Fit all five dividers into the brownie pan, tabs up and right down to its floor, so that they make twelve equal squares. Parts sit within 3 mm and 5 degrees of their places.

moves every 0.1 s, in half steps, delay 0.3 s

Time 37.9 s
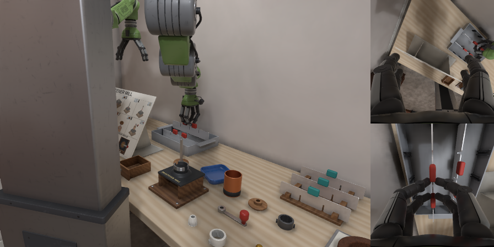C517 R509589552501600499428500431006t518491646i518512645m482512645r482490646e501520475 L432511576500600500597500477126t518574647i518426647m482426647r482574647e416470503

R499508496
R501508496
R501508496
R499508496
R499508496t499518491i501473485m501473486r501527485
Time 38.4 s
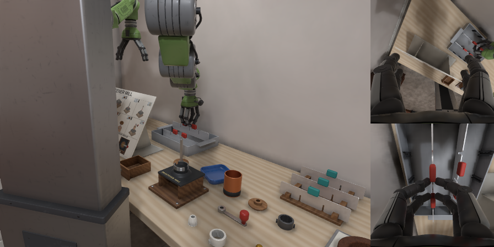C517 R509591552502600500428501431006t518491646i518512645m482512645r482490646e501520475 L432511576500600500597500477126t518574647i518426647m482426647r482574647e416470503

R499510496
R499510496
R499508496t500515492i501474486m501474486r501526485
R501508496i501475486m501475486r501526485
R499508496t501515493i501475487m501475487r501525486
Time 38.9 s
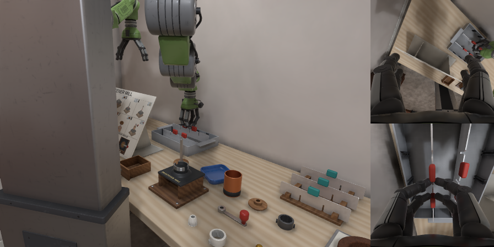C517 R509594552502600500428501431003t517492645i518512645m482512645r482490646e501520475 L432511576500600500597500477126t518574647i518426647m482426647r482574647e416470503

R500508494
R499508496t501515492i501475487m501476487r501526486
R500508494i501476487m501476488r501525487
R499506496t500515492i501476487m501477488r501524487
R499504496i501477488m501478489r501524488
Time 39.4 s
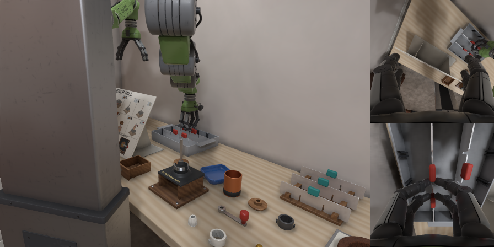C517 R509597552502600500428501431005t517491646i518512645m482512645r482490646e501520476 L432511576500600500597500477126t518574647i518426647m482426647r482574647e416470503

Ri501476487m501477488r501524486
Rt501517492i501475487m501476488r501525486
hold
Rt501512494i501482491m501482492r501519491
R500500494t500504499i500494498m500495498r500506498
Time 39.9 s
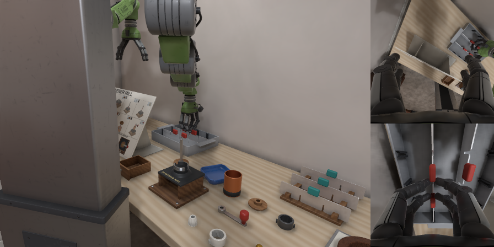C517 R509598552502600500428502431006t517490646i518512645m482512645r482490646e501519476 L432511576500600500597500477126t518574647i518426647m482426647r482574647e416470503

R500498494t500499500i500501500m500501500r500499500
Rt500499500i500501500m500501500r500499500
Rt500498500i500501500m500501500r500498500
Rt500498500i500502500m500502500r500498500
R499490496t500493500i500506500m500506500r500493500
R499468496t500491500i500508500m500508500r500492500
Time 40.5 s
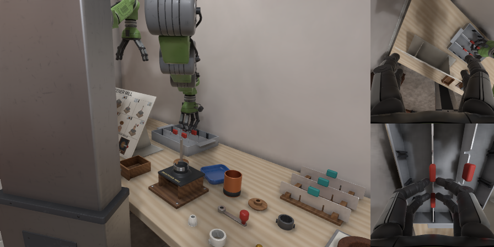C517 R509598552502600500428502431010t517488646i518514646m482514646r482488647e501520476 L432511576500600500597500477126t518574647i518426647m482426647r482574647e416470503

R506450489t501493500i500505501m500505501
R524450468
R542462445
R558478425r500499500
R569490416
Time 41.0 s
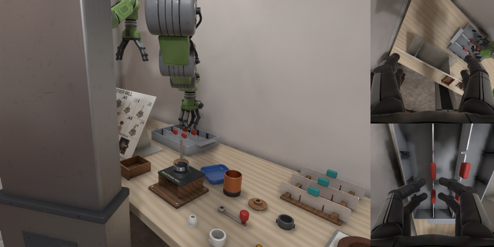C517 R510591551502600501428502431026t518479646i518521646m482521646r482480647e502523472 L432511576500600500597500477126t518574647i518426647m482426647r482574647e416470503

R574498413
R574500415
R572500415
R572500415
R572500415
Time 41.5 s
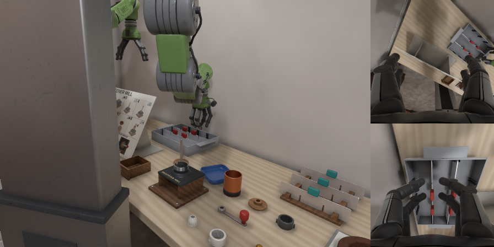C517 R527587532502600501428502431027t518479646i518521647m482521647r482479647e507534454 L433511576500600500597500477126t518574647i518426647m482426647r482574647e416470503

R572500415
R572500413497500501500
R570500412
R572500415
R572500415
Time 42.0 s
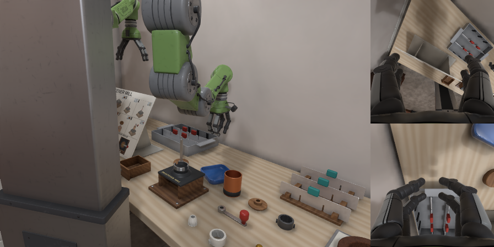C517 R546587510501600501428502431027t518479646i518521647m482521647r482479647e512538439 L433511576500600500597500477126t518574647i518426647m482426647r482574647e416470504

R572500415
R570500414
R569498416
R569498416
R572498415
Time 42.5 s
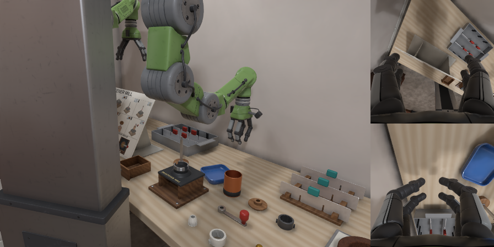C517 R565587488500600501428501431027t518479646i518521647m482521647r482479647e515539428 L433511576500600500597500477126t518574647i518426647m482426647r482574647e416470504

R570500414
R569498416498500499500
R569498418
R569498418
R566498419
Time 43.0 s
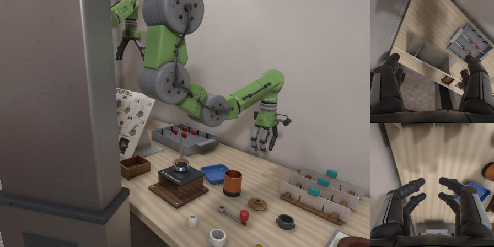C517 R584588465500600501428501431027t518479646i518521647m482521647r482479647e521538422 L433511576500600500597500477126t518574647i518426647m482426647r482574647e416470504

R559500427
R549504439
R537510454
R524514466500500500500
R510510482
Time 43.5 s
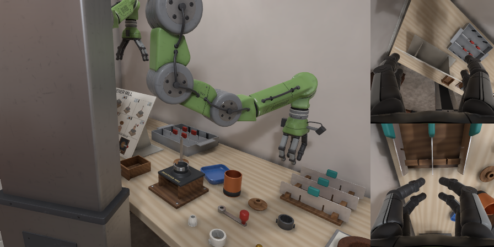C517 R602588445500600500428500431027t518479646i518521647m482521647r482479647e530536418 L433511576500600500597500477126t518574647i518426647m482426647r482574647e416470504

R502502494
hold
hold
hold
hold
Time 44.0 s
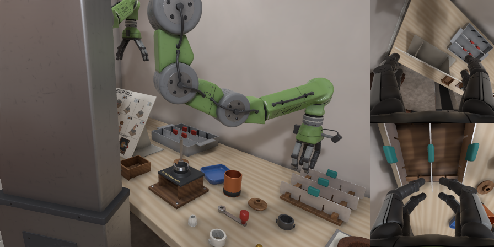C517 R607590439500600500428500431027t518479646i518521647m482521647r482479647e533536417 L433511576500600500597500477126t518574647i518426647m482426647r482574647e416470504

R496498501
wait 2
R496500499i500499500m500499500r500501500
R496520501t500505500i500495500m500495500r500505500
R497540501
R497544501i500494500m500494500r500505500
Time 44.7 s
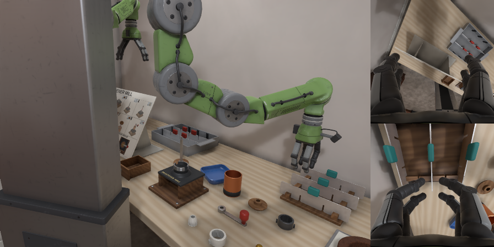C517 R606590440500600500428500431027t518479646i518521647m482521647r482479647e533536417 L433511576500600500597500477126t518574647i518426647m482426647r482574647e416470504

R498536499t500505500i500494500m500494500r500505500
R498524499i500494500m500494500r500505500
R499514497t500505500i500494500m500494500r500505500
R496506499t500505500i500494500m500494500r500505500
R496504499t500505500i500494500m500494500r500505500
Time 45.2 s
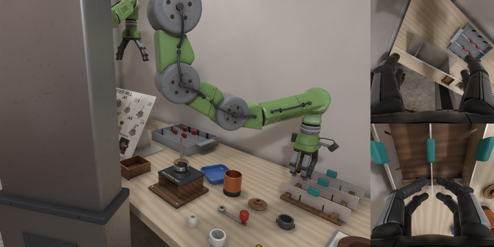C517 R606600440500600500428500431012t518486646i518514647m482514647r482485647e533539417 L433511576500600500597500477126t518574647i518426647m482426647r482574647e416470504

Rt500505500i500494500m500495500r500505500
Rt500501500m500498500r500505500
Rt500506497i500490495m500490495r500509496
Rt500517490i500474484m500474484r500525485
Rt500527483i500462472m500462472r500537473
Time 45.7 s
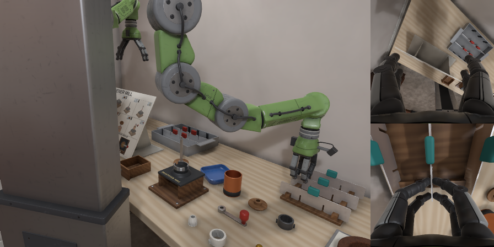C517 R606602440500600500428500431000t518491647i518507648m482507648r482491647e532539417 L433511576500600500597500477126t518574647i518426647m482426647r482574647e416470504

Rt500528482i500460469m500460469r500539470
hold
hold
R498472499m500461470
R498448499
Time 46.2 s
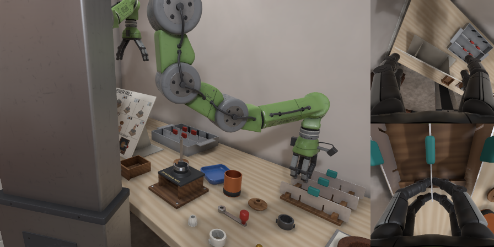C517 R606602440500600500428500431000t518493645i518505646m482505646r482493646e532540417 L433511576500600500597500477126t518574647i518426647m482426647r482574647e416470504

R498426499
R490418503498498499500
R466424524498488499500
R437444548499478502500
R419470563499472502500
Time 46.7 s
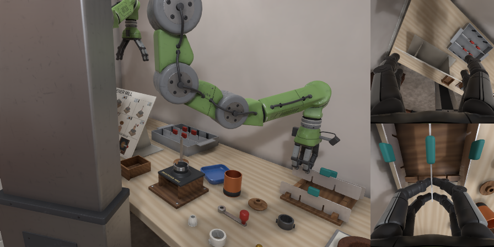C517 R606588441501600500428501431000t518493645i518505646m482505646r482493646e532536417 L433511576500600500597500477126t518574647i518426647m482426647r482574647e416470504

R412488571499470502500
R409498572499470502500
R409500572499470502500
R410500571500468500500
R410500571502468501500
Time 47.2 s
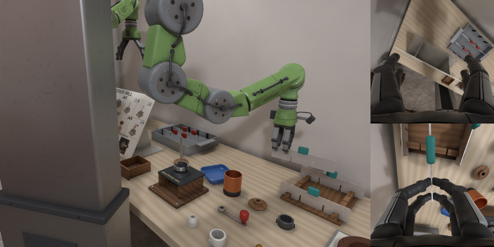C517 R586581457501600500447500415000t518494645i518505646m482505646r482494646e520535420 L433511576500600500597500477126t518574647i518426647m482426647r482574647e416470504

R409500572501470503500
R409500572499470502500
R409498572500468500500
R410500571502468501500
R412500571501470503500
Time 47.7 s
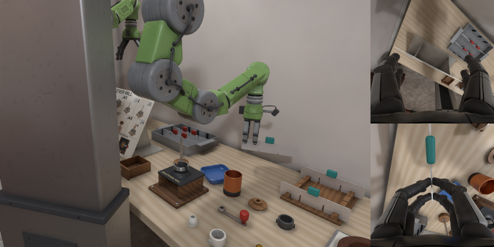C517 R563581476501600499472499404000t518494645i518505646m482505646r482494646e510536422 L433511576500600500597500477126t518574647i518426647m482426647r482574647e416470504

R413500569501470503500
R413498569502470501500
R413498569502470501500
R412500571502470501500
R412500571502470501500
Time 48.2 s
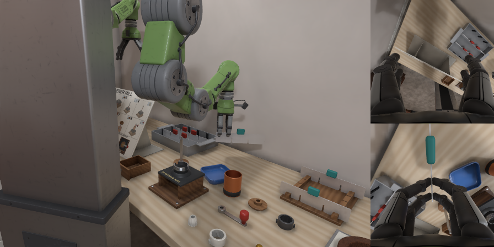C517 R540582496501600499500499400000t518494645i518505646m482505646r482494646e506536428 L433511576500600500597500477126t518574647i518426647m482426647r482574647e416470504

R409498572502470501500
R412498571502470501500
R412498571502470501500
R412498571502468501500
R412498571502468501500
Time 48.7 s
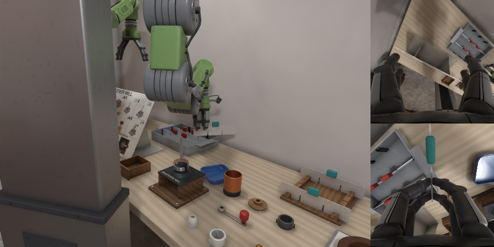C517 R516582515501600499528499404000t518494645i518505646m482505646r482494646e501534441 L433511576500600500597500477126t518574647i518426647m482426647r482574647e416470503

R412498571501470503500
R415498570502470501500
R417498569504470501500
R423498562504474501500
R435502554504478501500
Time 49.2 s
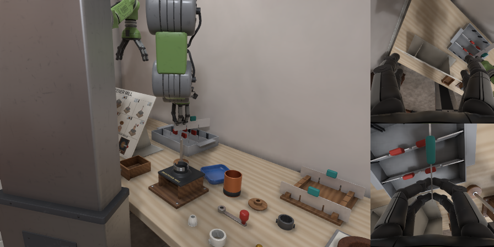C517 R493582534501600498554498416000t518494645i518505646m482505646r482494646e493528458 L432511576500600500597500477126t518574647i518426647m482426647r482574647e416470503

R456514536502484501500
R475524519502490501500
R491516507i500460468m500461471r500538472
R500504500
R503498497
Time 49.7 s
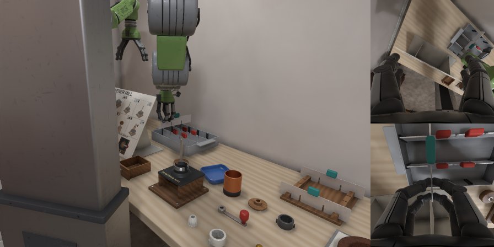C517 R478586547501600498568498427000t518494645i518505646m482505646r482494646e486521470 L432511576500600500597500477126t518574647i518426647m482426647r482574647e416470503

hold
R501498496502500501500
hold
R501500496
R501504496501500498500
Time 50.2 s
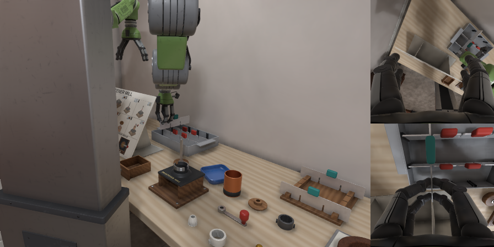C517 R478587547500600499568499427000t518493645i518505646m482505646r482494646e486521470 L432511576500600500597500477126t518574647i518426647m482426647r482574647e416470503

R502510494
R502510494501500498500
R502510494
R501508496501500498500
R501508496
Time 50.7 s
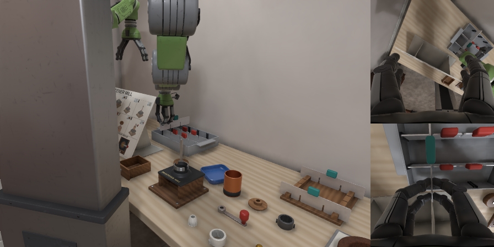C517 R478589547501600500568499427000t518493645i518505646m482505646r482494646e486522470 L432511576500600500597500477126t518574647i518426647m482426647r482574647e416470503

R501508496
R501510496
R501510498
R501508498
R501508496
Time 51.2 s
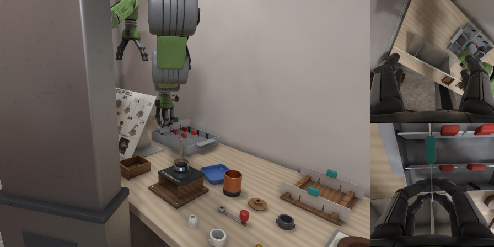C517 R478592547502600499568498427000t518493645i518505646m482505646r482494646e486523470 L432511576500600500597500477126t518574647i518426647m482426647r482574647e416470503

R501510496
R501510496
R501508496
R501508496
R501508496
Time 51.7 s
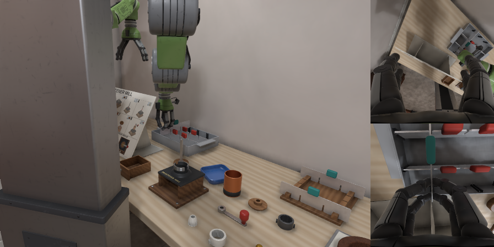C517 R478595547502600499568498427000t518494645i518505646m482505646r482494646e486523470 L432511576500600500597500477126t518574647i518426647m482426647r482574647e416470503

R501510496
R501510496
R501508496
R499508497
R501508498
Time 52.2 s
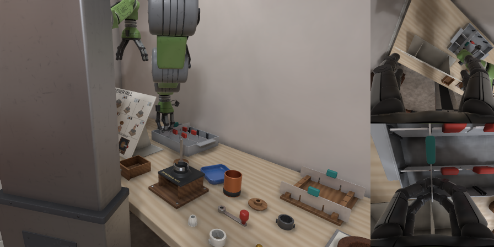C517 R478598547502600499568498427000t518494645i518505646m482505646r482494646e486524471 L432511576500600500597500477126t518574647i518426647m482426647r482574647e416470503

R501510496
R501508496
R499508496
R499508496
R499510496
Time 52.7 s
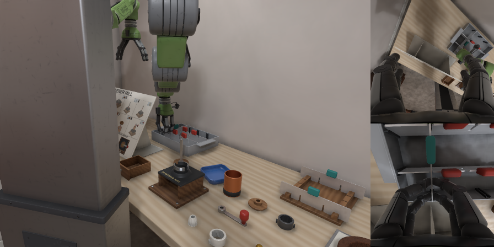C517 R478601547502600499568498427000t518494645i518505646m482505646r482494646e486524471 L432511576500600500597500477126t518574647i518426647m482426647r482574647e416470503

R501510496
R501508496
R501498496
hold
hold
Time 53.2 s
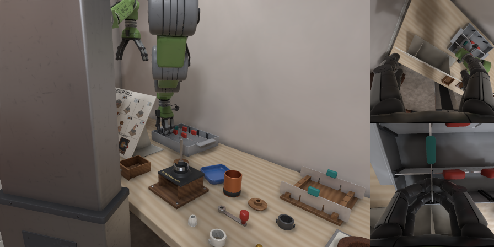C517 R478603547502600500568498427000t518494645i518505646m482505646r482494646e486524472 L432511576500600500597500477126t518574647i518426647m482426647r482574647e416470503

hold
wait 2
Rt500524485i500463471m500464475r500535476
R501500496t500512494i500481490m500482491r500517491
Rt500499500i500500501m500499500r500501500
Ri500501500m500501500r500499500
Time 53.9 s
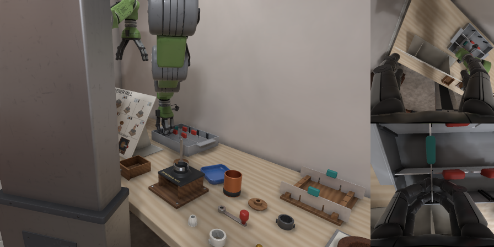C517 R478603547502600500568498427000t518494645i518505646m482505646r482493646e486524472 L432511576500600500597500477126t518574647i518426647m482426647r482574647e416470503

R501498496t500499500i500501500m500501500r500499500
R501494496t500499499i500501499m500501499r500499499
R501474496t500497499i500503499m500503499r500497499
R502450494500502500500t500489500i500513499m500512500r500490500
R509432486500504500500t500487501i500514500m500514500r500488501
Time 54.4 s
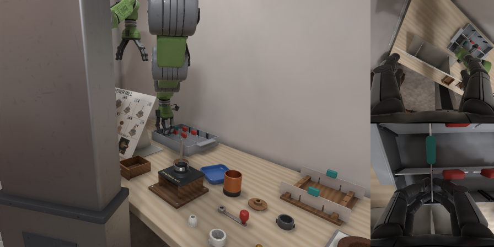C517 R478603547502600500568498427001t518491646i518508647m482508647r482491646e486524472 L432511576500600500597500477126t518574647i518426647m482426647r482574647e416470503

R520432473500508500500t500492501i500510500r500491501
R543450449500516500500m500505500
R565474429498524499500
R575492418497530501500
R575498418497530501500
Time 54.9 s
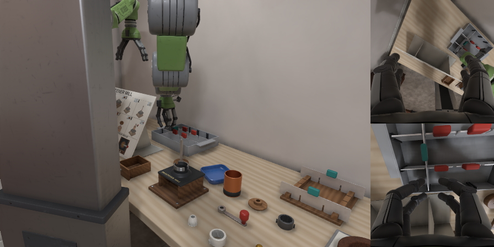C517 R482589542502600501563499423026t518479646i518521646m482521646r482479647e489527464 L432511576500600500597500477126t518574647i518426647m482426647r482574647e416470503

R577502417498530499500
R575502416498530499500
R573502417496530499500
R575500418496530499500
R575500418498530499500
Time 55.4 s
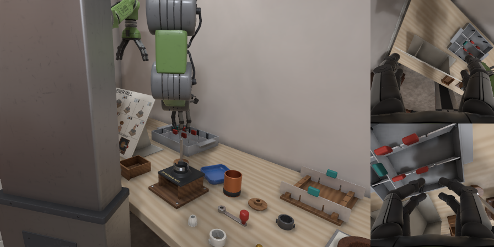C517 R502587521501600501541500409026t518479646i518521646m482521646r482479647e497537444 L433511576500600500597500477126t518574647i518426647m482426647r482574647e416470504

R575502416498530499500
R575502416498530499500
R575500418498530499500
R575500418498530499500
R575502416498530499500
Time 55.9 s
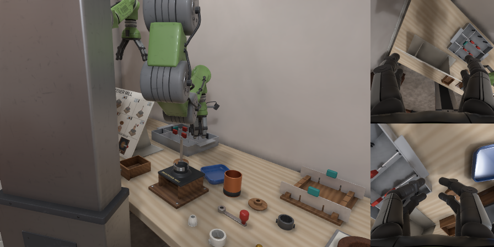C517 R522587500501600500514500401026t518479646i518521646m482521646r482479647e500540426 L432511576500600500597500477126t518574647i518426647m482426647r482574647e416470504

R575500418498530499500
R573500417498530499500
R573500417498530499500
R575502416498530499500
R575502418498528499500
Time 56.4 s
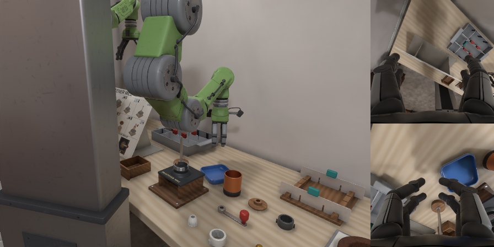C517 R542587478501600500487500401026t518479646i518521646m482521646r482479647e500541415 L433511576500600500597500477126t518574647i518426647m482426647r482574647e416470504

R575500418498530499500
R575500418498530499500
R575500418498530499500
R575500416499530497500
R573500417499530497500
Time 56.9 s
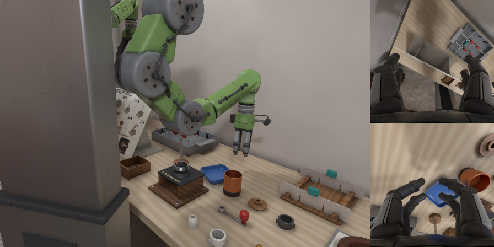C517 R561587457500600500461500408026t518479646i518521646m482521646r482479647e502541411 L433511576500600500597500477126t518574647i518426647m482426647r482574647e416470504

R573498417498530499500
R572500421498528499500
R565502427501526498500
R556506437501522498500
R542512451498516499500
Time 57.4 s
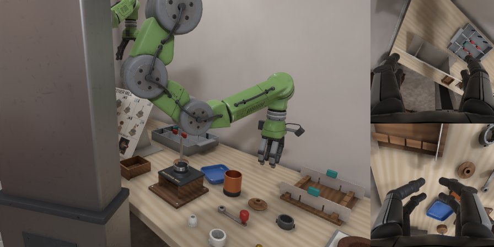C517 R581587436500600500438500422026t518479646i518521646m482521646r482479647e510540411 L433511576500600500597500477126t518574647i518426647m482426647r482574647e416470504

R529516466498512499500
R513512479
hold
hold
hold
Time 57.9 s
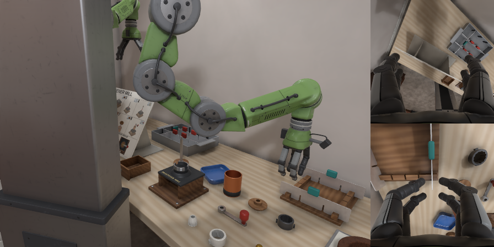C517 R591590425500600500428500431026t518479646i518521646m482521646r482479647e517541410 L433511576500600500597500477126t518574647i518426647m482426647r482574647e416470504

R497518501t500504500i500496500m500496500r500505500
R497540501501500498500
R497544501t500504500i500496500m500496500r500505500
R498536499t500504500i500496500m500496500r500505500
R498524499t500504500i500496500m500496500r500505500
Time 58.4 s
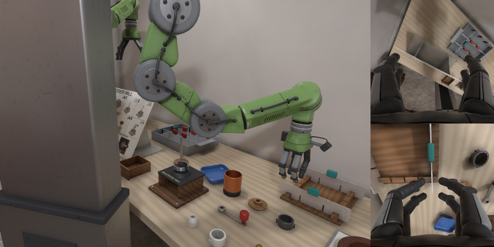C517 R591595425500600500428500431021t518482646i518519646m482519646r482482647e516543410 L433511576500600500597500477126t518574647i518426647m482426647r482574647e416470504

R499514497t500504500i500496500m500496500r500505500
R498508499t500504500i500496500m500496500r500505500
Rt500504500i500496500m500496500r500505500
Rt500504500i500496500m500496500r500505500
R497498497t500504500i500496500m500496500r500505499
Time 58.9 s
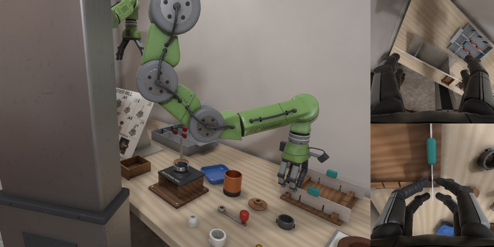C517 R591601426500600500428500431010t518488646i518513646m482513646r482489647e516545410 L433511576500600500597500477126t518574647i518426647m482426647r482574647e416470504

Rt500504500i500496500m500496500r500504499
Rt500504500i500495500m500496500r500501500
Rt500504498i500492497m500493497r500508497
Rt500515491i500477487m500477487r500525486
Rt500525483i500464474m500464474r500538472
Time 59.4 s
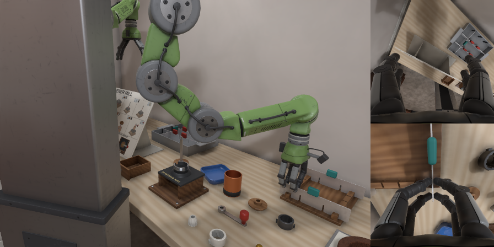C517 R591601425501600500428501431000t518493647i518509647m482509647r482493647e515545410 L433511576500600500597500477126t518574647i518426647m482426647r482574647e416470504

Rt500527482i500462471m500462472r500540469
R498494499r500539470
R498476499
R498452499r500538471
R498430499
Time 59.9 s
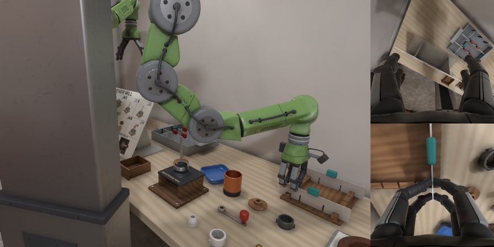C517 R591601425501600500428501431000t518495645i518507645m482507645r482495646e515545410 L433511576500600500597500477126t518574647i518426647m482426647r482574647e416470504

R494420504500498500500
R476428532500488500500
R458444562499478502500
R445468580497472501500
R440486589499468502500
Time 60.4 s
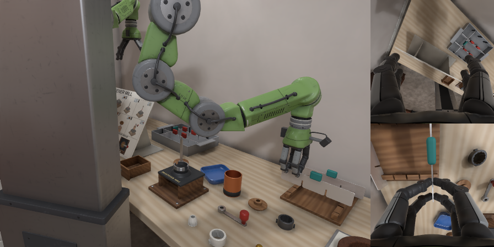C517 R590585428501600501430501428000t518495645i518507645m482507645r482495646e515539410 L433511576500600500597500477126t518574647i518426647m482426647r482574647e416470504

R436498592500466500500
R436500592502466501500
R437500590502468501500
R437498590501466503500
R435500590501466503500
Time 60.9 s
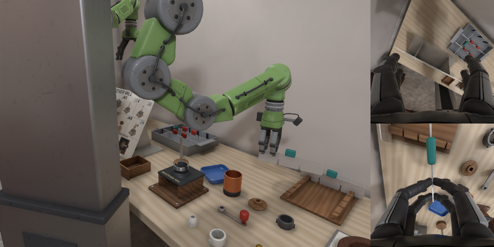C517 R574581452501600500453500412000t518495645i518507645m482507645r482495646e509538414 L433511576500600500597500477126t518574647i518426647m482426647r482574647e416470504

R433498589502466501500
R430500586502468501500
R428498585502468501500
R425498582502466501500
R423498581502466501500
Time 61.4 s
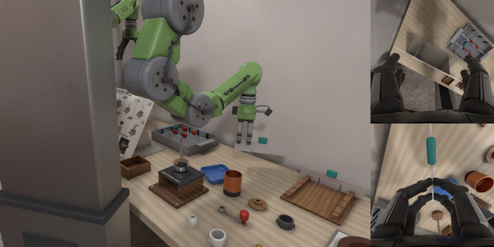C517 R557582475500600500482500402000t518495645i518507645m482507645r482495646e507538420 L433511576500600500597500477126t518574647i518426647m482426647r482574647e416470504

R422500579502468501500
R421498576502468501500
R417498575502466501500
R416498573502466501500
R415498570502468501500
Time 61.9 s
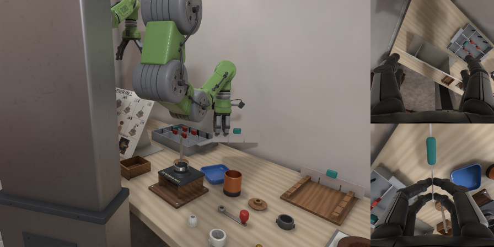C517 R537582497500600499512499401000t518495645i518507645m482507645r482495646e505537429 L433511576500600500597500477126t518574647i518426647m482426647r482574647e416470504

R413498569502468501500
R411498567502466501500
R411498567502466501500
R414498566502468501500
R416498564502468501500
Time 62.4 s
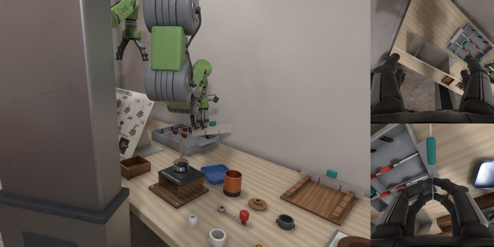C517 R514582516501600499542499409000t518495645i518507645m482507645r482495646e501534442 L433511576500600500597500477126t518574647i518426647m482426647r482574647e416470503

R423500558502470501500
R434502549504476501500
R454514535504484501500
R475524519502490501500
R490518505
